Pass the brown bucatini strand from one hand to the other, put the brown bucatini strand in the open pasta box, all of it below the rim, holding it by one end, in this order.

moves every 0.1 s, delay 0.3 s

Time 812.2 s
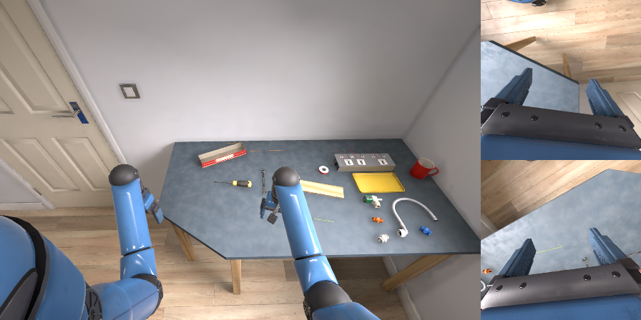C547 R539689351500600500403500525094e554642273 L421687350500600500403500525094e448652279 E515546

hold
E490500
E465501
E433503
E403504
E387505
E388504
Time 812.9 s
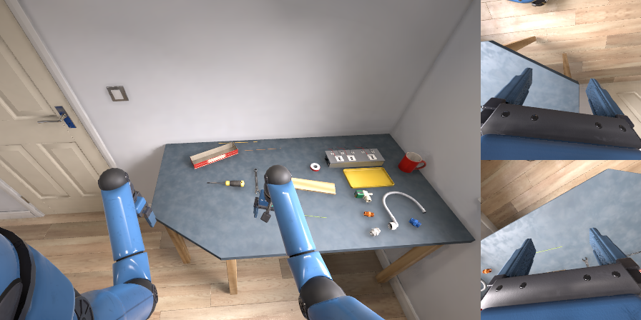C547 R533689352500600500402500520094e551642275 L415687346500600500402500520094e445652276 E512546

E408504
E441502
hold
hold
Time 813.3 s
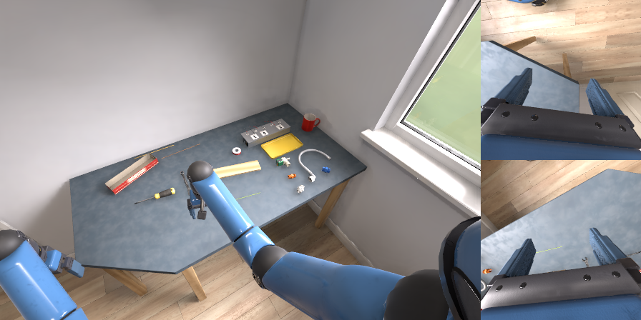C548 R469688350500600500404500471094e522641291 L369686287500600500404500471094e429651240 E484548

hold
hold
hold
hold
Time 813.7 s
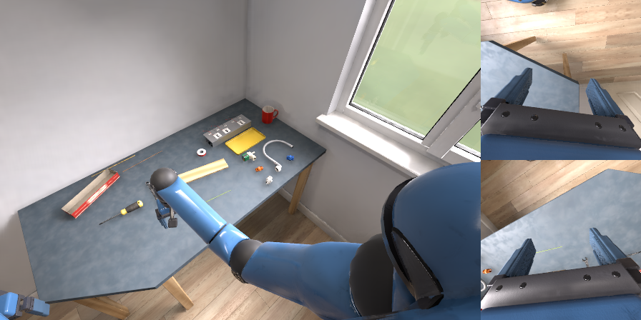C548 R452688343500600500410500457094e513641292 L361686266500600500410500457094e428651229 E475548

hold
B501498503
B502494510
B504490518
B507486526
B509481533
B510477541
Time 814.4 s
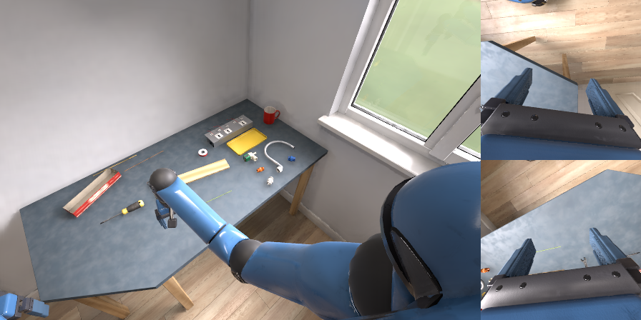C548 R451688343500600500410500457094e513641293 L362686266500600500410500457094e428651229 E475548

B512474547
B514471553
B516467559
B517465565
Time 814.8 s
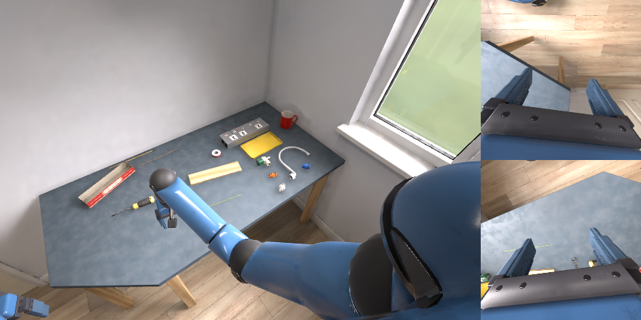C548 R451688343500600500410500457094e513641291 L361686266500600500410500457094e427651229 E475548

B519462570
B520460573
B521458576
B521457579
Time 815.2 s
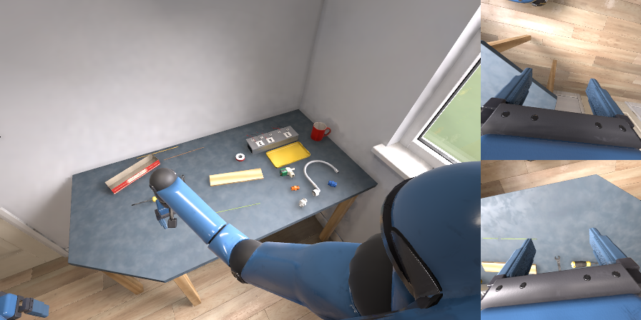C548 R451688343500600500410500457094e513641291 L361686266500600500410500457094e427651230 E475548

B522457580
B523456581
B523456582
B522456582
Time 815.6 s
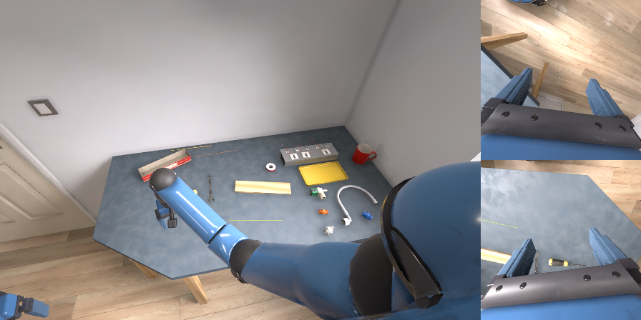C548 R451688343500600500410500457094e512641290 L361686266500600500410500457094e426651229 E475548

B522457580
L500500500 B521457578
B520459575
B519461571
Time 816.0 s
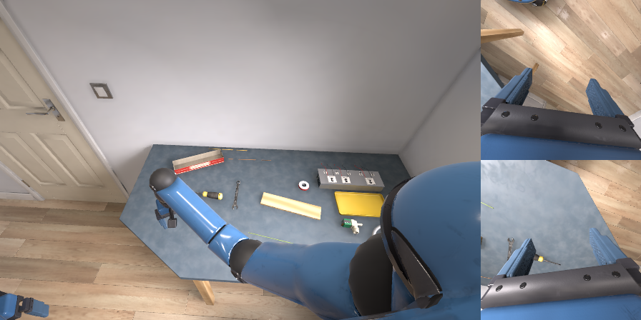C548 R451688343500600500410500457094e513641290 L361686266500600500410500457094e426651229 E475548

B518463567
B517466562
B515469557
B513472551
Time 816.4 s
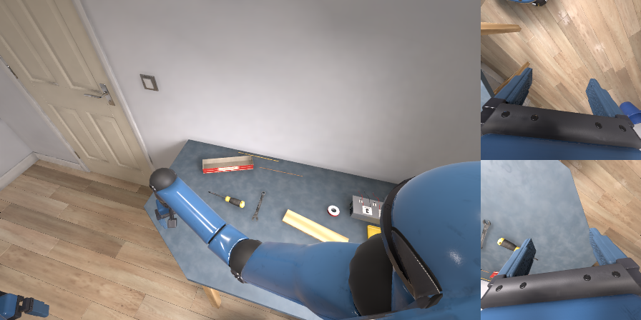C548 R451688343500600500410500457094e512641293 L361686266500600500410500457094e427651229 E475548

B511475545
B510479538
R500499499 B508484530
B505488522
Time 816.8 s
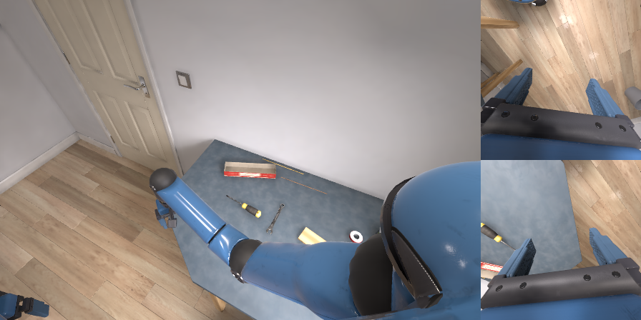C548 R451688342500600500410500457094e512641291 L361686266500600500410500457094e427651229 E475548

B503492515
B502496507
hold
hold
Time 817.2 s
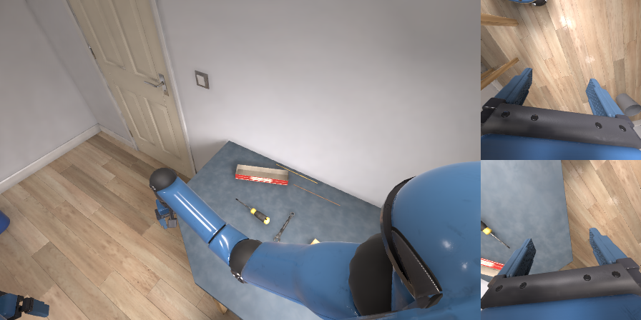C548 R451688342500600500410500457094e512641292 L361686266500600500410500457094e427651228 E475548

hold
hold
hold
R517498505500498500460 L502496516500504500500
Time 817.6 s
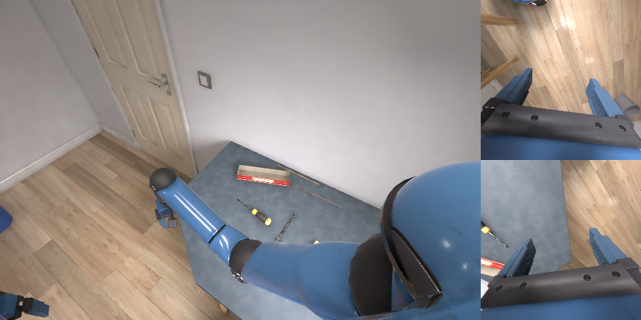C548 R451688343500600500410500457094e512641293 L361686266500600500410500457094e428651229 E475548

R534496509500497500460 L503492533500509500500
R544496512500496500460 L505489545500512500500
R550496514500495500500 L507488550500514500500
R553496516500495500460 L511487552500514500500
R552495516500495499466 L514488551500514500500
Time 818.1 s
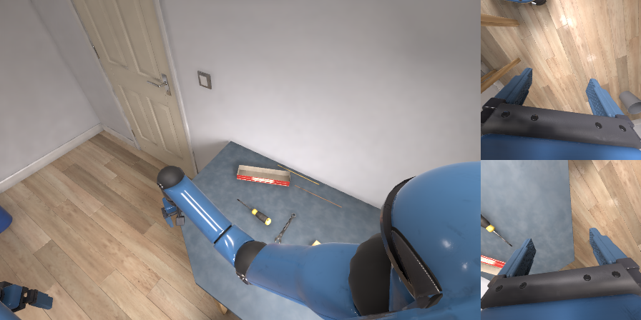C548 R457688344500600500411500455094e517644292 L362685271500600500408500461094e426650232 E475548

R550495518500495499500 L518488549501514500500
R549495521500495499500 L521488547501514500500
R548495524500495499500 L524488546500514500500
R547495527500495500500 L527488545500515500500
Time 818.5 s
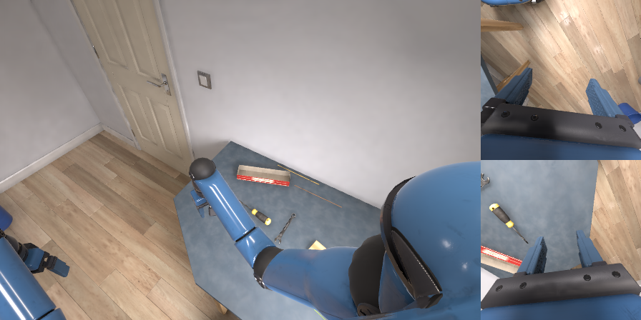C548 R481685351500600500415500448045e528648290 L366679296500600499401500483094e421645244 E475548

R547495529500495500500 L530487543501515500500
R547495528500495499500 L533487541501514500500
R547495525500495499500 L535488539500514500500
R548495522501495499500 L536487537500514500500
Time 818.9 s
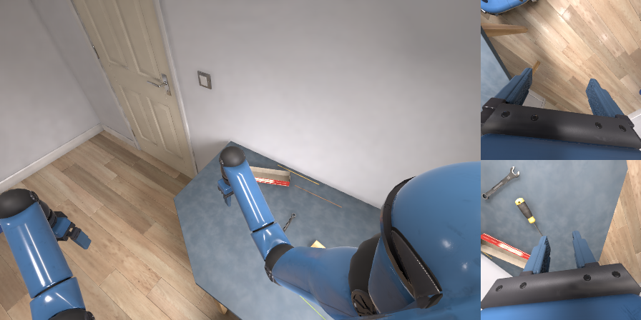C548 R502683362499600500419499441040e535648294 L376674317500600499400500506094e422639256 E475548

R550495520501495500500 L538487535501514500500
R551495517500495500500 L540487533501514499500
R552494514500495499500 L542486531500514499500
R553495512500495499500 L543485530500514500500
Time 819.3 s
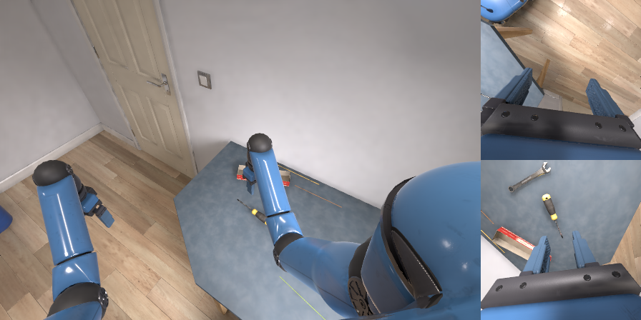C548 R523681374500600500424500435040e541647300 L391669334499600499404500527094e426634267 E475548

R553495510500495500500 L544485528500514500500
R553495507500495500500 L545485526500514500500
R553495503500495499500 L545484523501514500500
R554494502501495499500 L546483522501514500500
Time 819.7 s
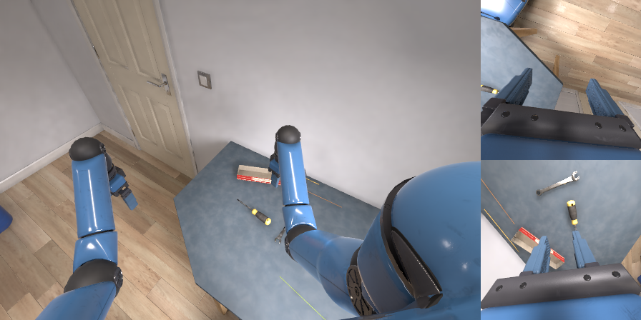C548 R546679381500600500429499429040e549645305 L410663349500600499412500548094e433628277 E475548

R554494500501495499500 L545483520500514499500
R554494500500495499500 L541484518500513499500
R554494503500495500500 L535486518500511500500
R553495505500495500500 L530488517500510500500
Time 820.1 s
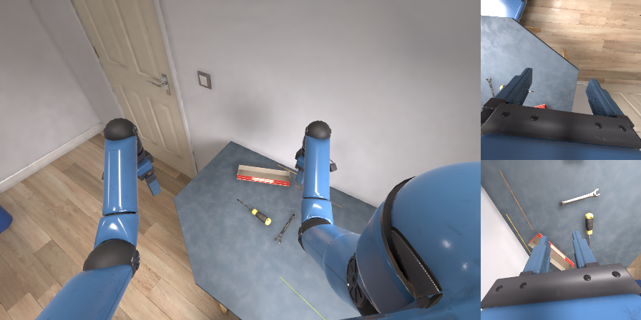C548 R570677383500600500435500424040e558642308 L430656360499600500424500565094e442621285 E475548

R552495508500495499500 L523490515501508500500
R552494511500495499500 L517493512501505500500
R549494512501496500500 L509496507500503499500
R546494512501497500500
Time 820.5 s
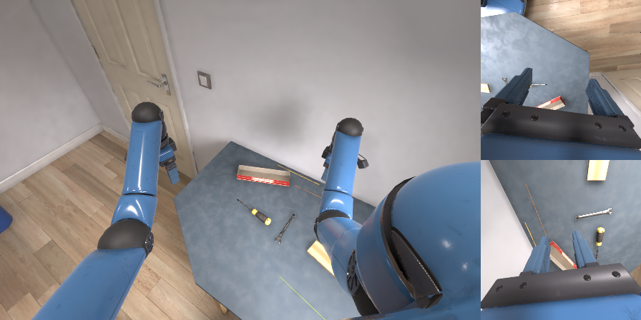C548 R594675385499600500442499419040e568638312 L446650368499600499437500578094e449612292 E475548

R540495511500498499500
R534495510500499499500
R527496508
R521497506
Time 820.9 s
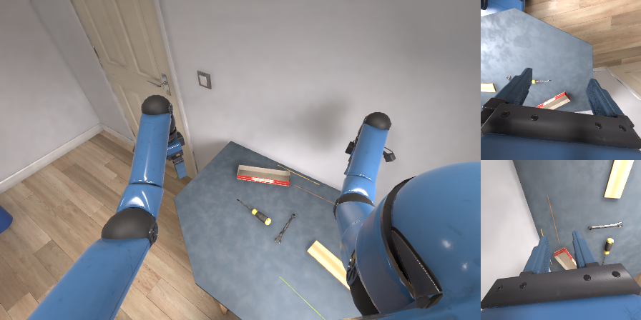C548 R616673390499600500447499415040e580627320 L450648372500600499442500581094e452608294 E475548

R511499503
R503499501
hold
hold
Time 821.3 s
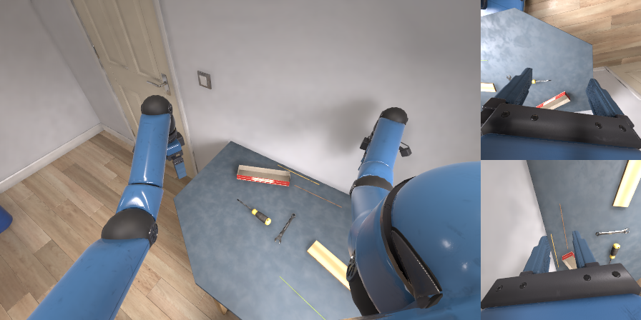C548 R628671394499600500448499415040e588617325 L450648372500600500442500581094e452608294 E475548

hold
hold
R500501500
R500504500e500504500 L500503500e501505499
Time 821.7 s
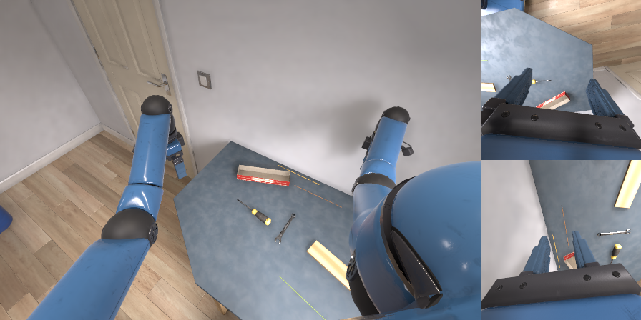C548 R629671394500600500448500415040e589616325 L450648372500600500442500581094e452608294 E475548

R500508500e500509500 L500508499e501510499
R500512500e500514500 L500513499e501514499
R500515500e500517500 L500516500e501517500
R500520500e500520500 L500520500e500520500
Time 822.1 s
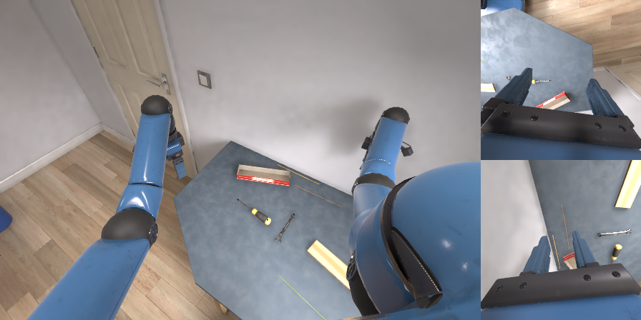C548 R629671394500600500448500415040e589616326 L450648372500600500442500581094e452608294 E475548

R500523500e500521500 L500523500e500522499
R500526500e500522499 L500526500e500523499
R500525499e500522499 L500525500e500523499
R500521499e500521500 L500521500e500522500
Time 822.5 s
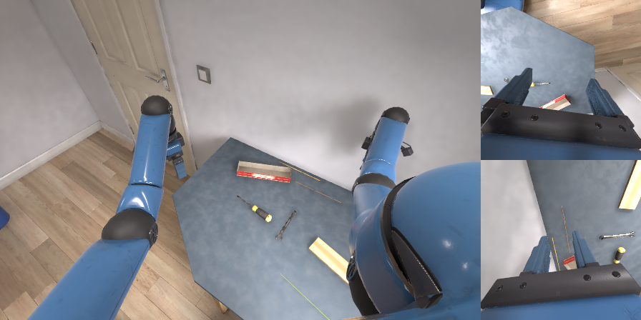C548 R629672394500600500448500415040e589615325 L450648372500600500442500581094e452607294 E475548

R500520500e500521500 L500520500e500521500
R500521500e500521500 L500521500e500522500
R500521500e500522500 L500521500e500522499
R500521500e500522500 L500521500e500522499
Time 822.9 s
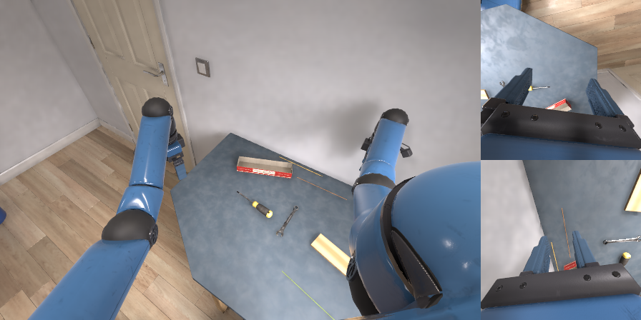C548 R629673394500600500448500415040e589615325 L450650372500600499442501581094e452608294 E475548

R500521500e500522500 L500521500e500522499
R500522499e500522500 L500522500e500522499
R500520499e500522500 L500520499e500522500
R500520500e500522500 L500520499e500522500
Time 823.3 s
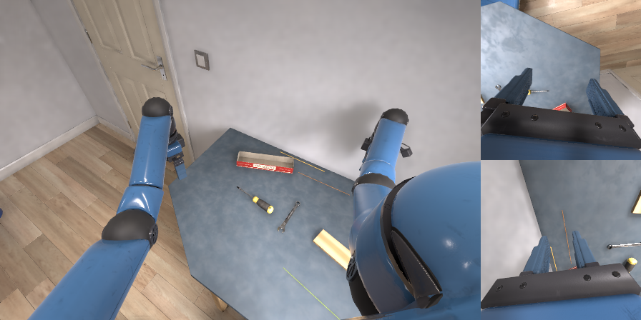C548 R629673394500600500448500415040e589615325 L450650372500600500442500581094e452608294 E475548

R500521500e500522500 L500521500e500522500
R500522500e500522500 L500522500e500522500
R500523500e500522500 L500523500e500523499
R500522500e500522500 L500522500e500523499
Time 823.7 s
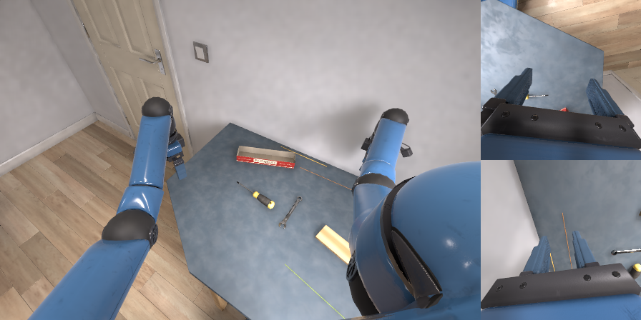C548 R629673394500600500448500415040e589615325 L450649372500600500442500581094e452608294 E475548

R500522499e499522499 L500522500e500522499
R500520499e499521499 L500520500e500521499
R500519500e500521500 L500519499e500521500
R500520500e500521500 L500520499e500522500
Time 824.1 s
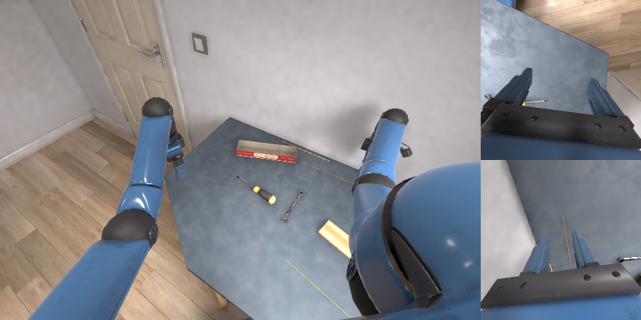C548 R629673394500600500448500415040e589615325 L450650372500600500442500581094e452608294 E475548

R499521500e500522500 L500521500e500522500
R500521500e500522500 L500521500e500522500
R500521500e500522500 L500521500e500522500
R500518499e500522500 L500518500e500521500
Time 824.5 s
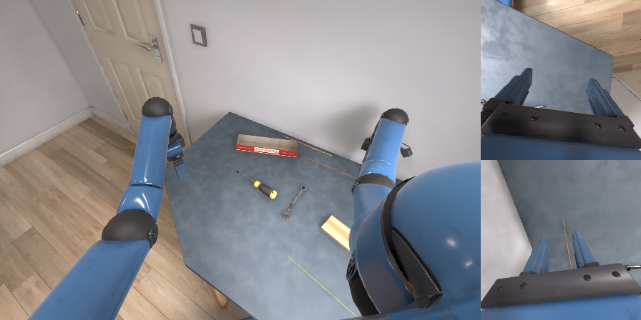C548 R629673394500600500448500415040e589615325 L450649372500600500442500581094e452608294 E475548

R500514499e500520500 L500514500e500519500
R500510500e500514500 L500510499e500513500
R500506500e500507500 L500506499e500507500
hold
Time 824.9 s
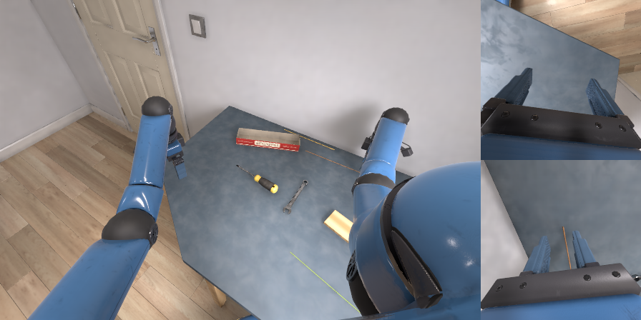C548 R629672394500600500448500415040e589615325 L450648372500600500442500581094e452607294 E475548

hold
R500500499500500500484
R499502500
R497503500
R496504500
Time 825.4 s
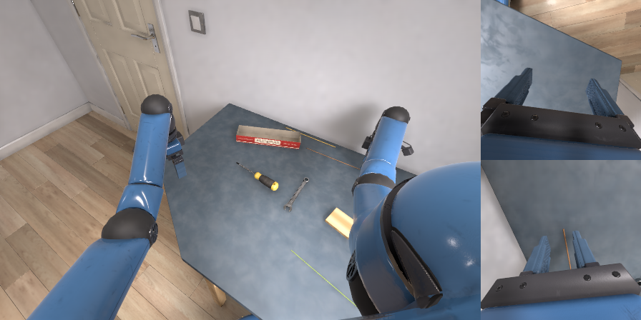C548 R629671394500600500448500415040e589616325 L450647372500600500442500581094e452608294 E475548

R496504499
R495504499
R495504499
R497504500
